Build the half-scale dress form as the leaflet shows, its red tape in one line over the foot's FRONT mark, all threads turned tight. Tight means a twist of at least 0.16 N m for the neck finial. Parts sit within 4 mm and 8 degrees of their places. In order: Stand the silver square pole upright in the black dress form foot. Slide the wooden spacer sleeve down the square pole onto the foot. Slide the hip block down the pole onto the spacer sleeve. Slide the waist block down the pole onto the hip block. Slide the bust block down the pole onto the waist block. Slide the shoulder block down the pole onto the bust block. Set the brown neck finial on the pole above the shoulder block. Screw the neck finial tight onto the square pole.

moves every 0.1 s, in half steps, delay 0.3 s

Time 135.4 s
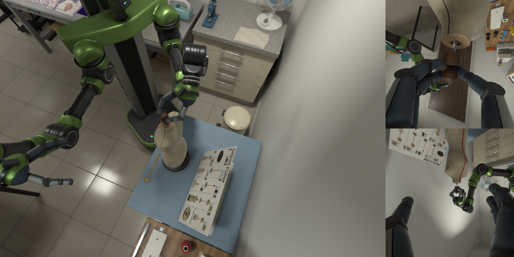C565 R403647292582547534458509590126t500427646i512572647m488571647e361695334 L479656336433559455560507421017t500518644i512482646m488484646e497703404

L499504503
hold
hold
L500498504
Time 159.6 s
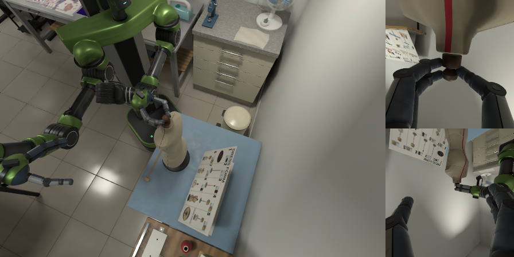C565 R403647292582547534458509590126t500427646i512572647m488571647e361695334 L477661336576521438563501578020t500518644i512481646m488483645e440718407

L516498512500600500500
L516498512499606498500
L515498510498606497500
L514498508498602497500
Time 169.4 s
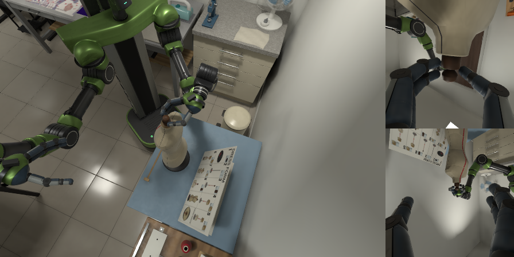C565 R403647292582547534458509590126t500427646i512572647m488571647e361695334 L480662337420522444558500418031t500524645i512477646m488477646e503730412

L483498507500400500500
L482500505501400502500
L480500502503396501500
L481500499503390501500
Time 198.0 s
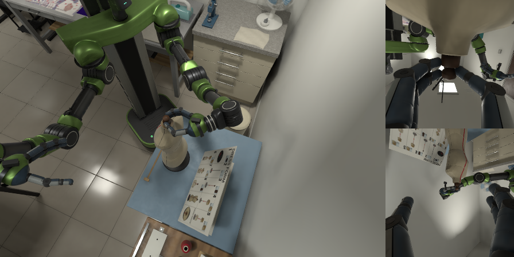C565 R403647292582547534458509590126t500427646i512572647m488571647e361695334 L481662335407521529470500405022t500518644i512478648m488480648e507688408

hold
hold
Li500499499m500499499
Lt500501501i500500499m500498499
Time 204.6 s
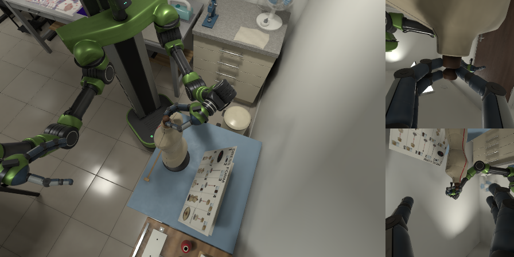C565 R403647292582547534458509590126t500427646i512572647m488571647e361695334 L481662336403521493508500400018t500518643i512482646m488483645e510715410

L499496498498546501500m500519492
L497496504498530501500
hold
hold
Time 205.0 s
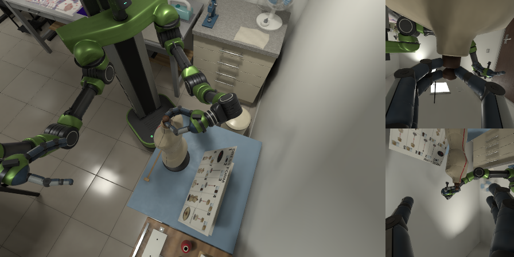C565 R403647291582547534458509590126t500427646i512572647m488571647e361695334 L481662335404521520479501402017t500516643i512482646m488483646e509700408

hold
hold
Lt500484494i500519492
hold
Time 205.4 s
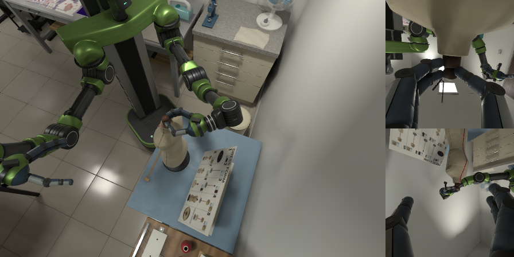C565 R403647291582547534458509590126t500427646i512572647m488571647e361695334 L481662335407521529470500405016t500516643i512482646m488484646e508688408

hold
L497494506
Lt500485493i500509497m500510496
Lt500492497i500503500m500504500
Lt500498501i500499502m500499502
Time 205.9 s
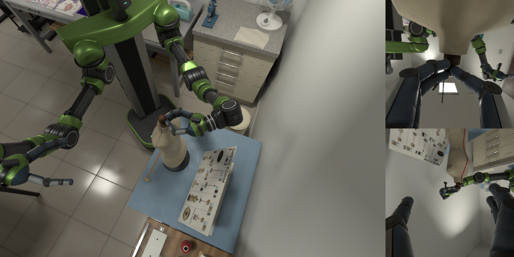C565 R403647292582547534458509590126t500427646i512572647m488571647e360695334 L481661335407521529470500405000t500506639i512496641m488496641e508688408

Lt500503503i500496503m500496503
Lt500510506i500492505m500491505
Lt500505503i500496503m500495503
Lt500512504i500489503m500486505
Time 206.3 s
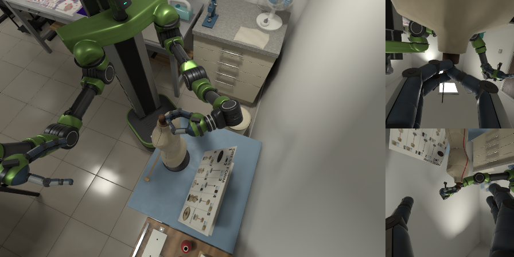C565 R403647292582547534458509590126t500427646i512572647m488571647e361695334 L481661335407521529470500405000t500504640i512495642m488496642e507687408

Lt500515502i500481502m500478504
Lt500514501i500479501m500474503
Li500485500m500477501
Li500497500m500495500
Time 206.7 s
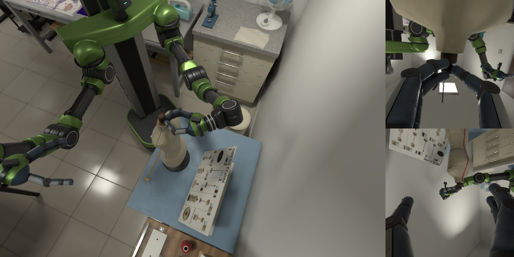C565 R403647291582547534458509590126t500427646i512572647m488571647e361695334 L481661335407521529470500405007t500514645i512488646m488491644e507687408

Li500502500m500504500
Li500504500m500507500
hold
hold
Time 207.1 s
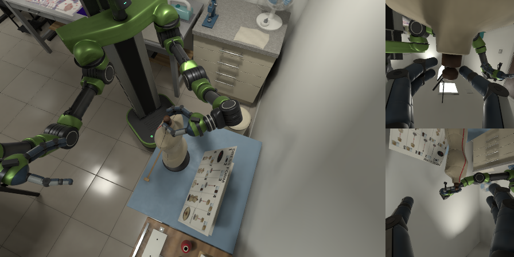C565 R403647292582547534458509590126t500427646i512572647m488571647e360695334 L481661335407521529470500405038t500525645i512472647m488469647e507687407

hold
Lm500501500
hold
L500500504
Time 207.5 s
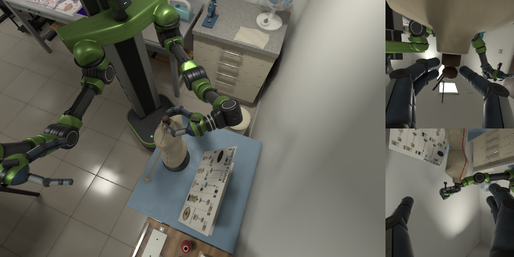C565 R403647292582547534458509590126t500427646i512572647m488571647e361695334 L481661335407521529470500405033t500525645i512475647m488474647e507687408

L500502504
hold
L501500506
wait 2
L498498508500488500500t500502500i500499500m500499500
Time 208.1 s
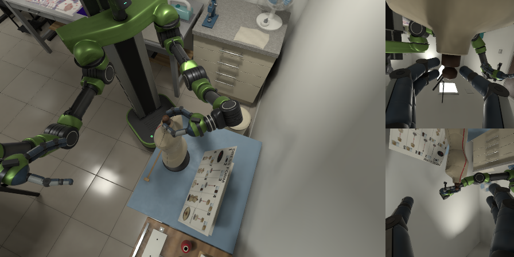C565 R403647292582547534458509590126t500427646i512572647m488571647e361695334 L481662335407521529470500405033t500525645i512475647m488475647e507687408

L495498512500474500500
L495500516500460500500
L496500518499446503500
L497498520499436503500
L498498517499434503500
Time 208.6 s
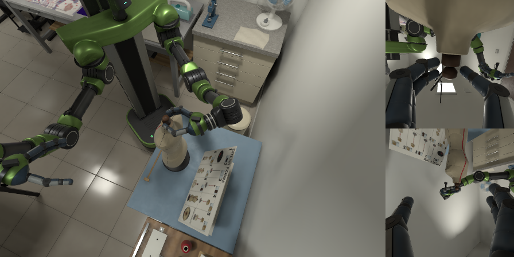C565 R403647292582547534458509590126t500427646i512572647m488571647e361695334 L481662335405522524475500403035t500527645i512475647m488475647e508694407

L497496515498440501500t500497500i500503500m500504500
L498496513498458501500t500489500i500512500m500513500
Lt500488500
L500498504t500492500i500511500m500506499
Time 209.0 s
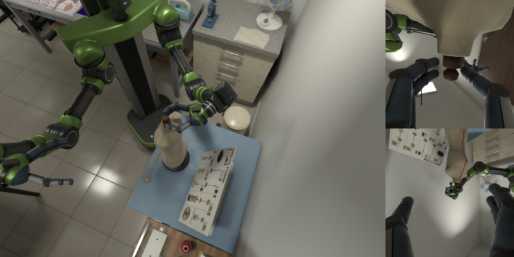C565 R403647292582547534458509590126t500427646i512572647m488571647e361695334 L480662337403521491510500400036t500527645i512474647m488474647e509716410

Lt500497499i500504499m500503499
Lt500487495i500511496m500509496
Lt500478489i500517492m500516493
Lt500474487i500520491m500519492
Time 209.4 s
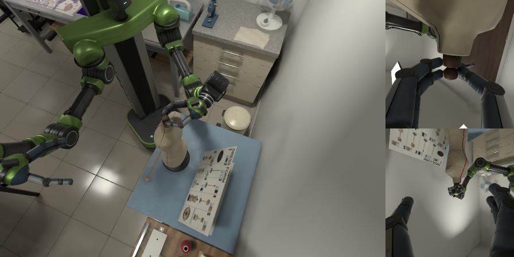C565 R403647292582547534458509590126t500427646i512572647m488571647e361695334 L480662337406521473528500404022t500521647i512481648m488483648e508723412

Lt500475488i500521491
L499498503500508500500
L501498502500516500500t500477489
L502498499499528498500
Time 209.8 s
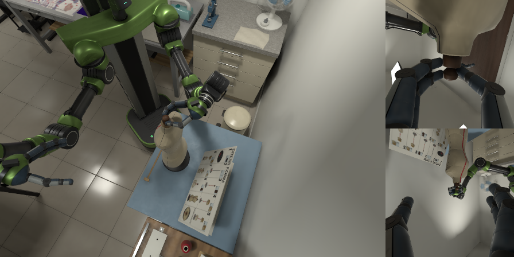C565 R403647292582547534458509590126t500427646i512572647m488571647e361695334 L480662337406521473528500404019t500519645i512481647m488484646e508723412

L503498498497536499500
L503498498497544499500
L503498496498548501500
L501498497498548501500t500479491i500522491m500521491
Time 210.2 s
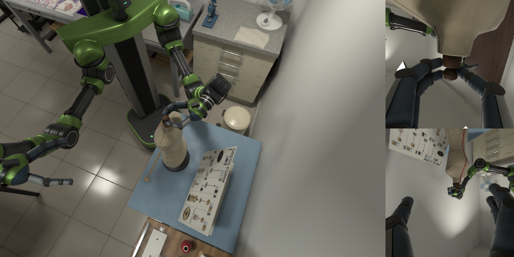C565 R403647292582547534458509590126t500427646i512572647m488571647e361695334 L480662337404521481520501402019t500518645i512481647m488484646e509720411

L499498498498546501500
L500496500497540499500
L498496501497532499500
L497496504497522499500
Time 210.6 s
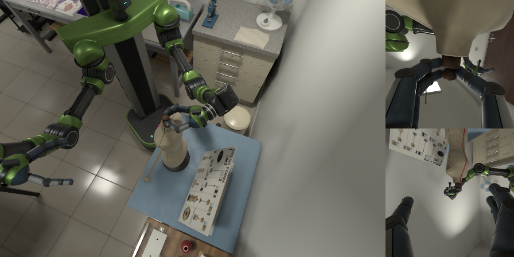C565 R403647292582547534458509590126t500427646i512572647m488571647e361695334 L480662336402521506494501400018t500517643i512481647m488483648e509708409

hold
hold
hold
hold
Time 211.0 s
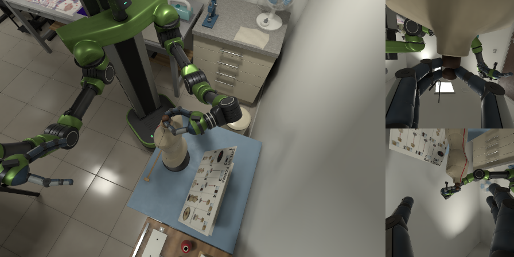C565 R403647291582547534458509590126t500427646i512572647m488571647e361695334 L481662336406521525474501403017t500516643i512481647m488483648e508694407

hold
Lt500481493m500523490
hold
L497494506
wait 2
Lt500489496i500512496m500512495
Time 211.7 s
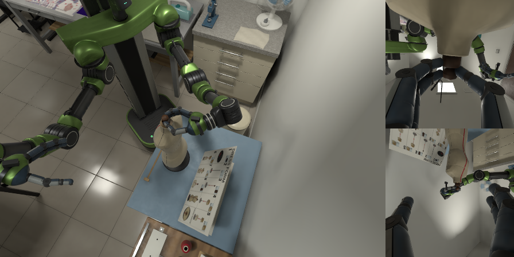C565 R403647291582547534458509590126t500427646i512572647m488571647e360695334 L481662336406521527473500404017t500517644i512482647m488484647e508693407

Lt500499500i500501500m500501500
Lt500501500i500499500m500499500
Lt500502500i500498500m500497500
Lt500503499i500497499m500496499
Lt500507500i500493499m500490499
Lt500511500i500491499m500490499
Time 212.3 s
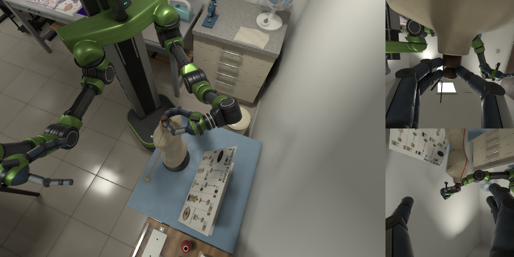C565 R403647291582547534458509590126t500427646i512572647m488571647e360695334 L480661336406521527472500404020t500519645i512480648m488483648e508693407

Lt500509501i500493500m500493500
Lt500504501i500497500m500497500
hold
hold
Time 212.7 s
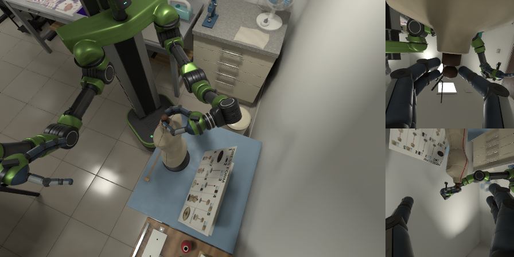C565 R403647292582547534458509590126t500427646i512572647m488571647e361695334 L480661336406521527472500404034t500525644i512475647m488475647e508692407

hold
Li500501500
hold
L500500504
L502500503
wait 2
L501500506
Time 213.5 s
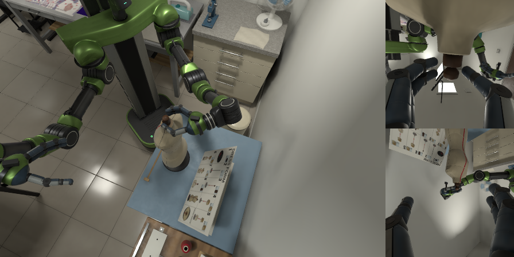C565 R403647292582547534458509590126t500427646i512572647m488571647e361695334 L480661336406521527472500404040t500529645i512472647m488472647e508692407

hold
hold
L498500505500484500500t500498500i500502500m500502500
L498500508501468502500t500496499i500503499m500503499
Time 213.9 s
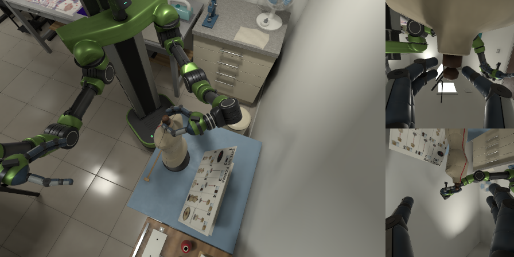C565 R403647292582547534458509590126t500427646i512572647m488571647e361695334 L481662336406521527472500404040t500529645i512472647m488472647e508692407

L500500512501448502500t500498500i500502500m500502500
L500498516501438502500t500496499i500504499m500504499
L500496516498438501500t500500501i500500501m500500501
L497496515498448501500t500497500i500503500m500504500
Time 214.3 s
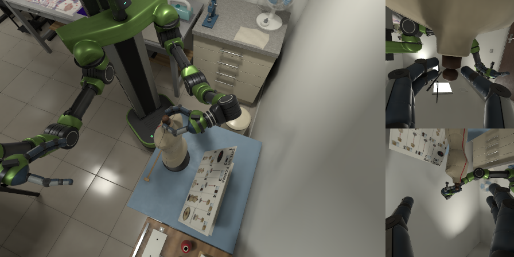C565 R403647291582547534458509590126t500427646i512572647m488571647e361695334 L480662336404521517483500402036t500527645i512474646m488474646e508698408

L497496511498466501500t500490501i500511501m500511501
Lt500489500i500512500m500512500
Lt500497500i500502500m500501500
Lt500496497i500503497m500501498
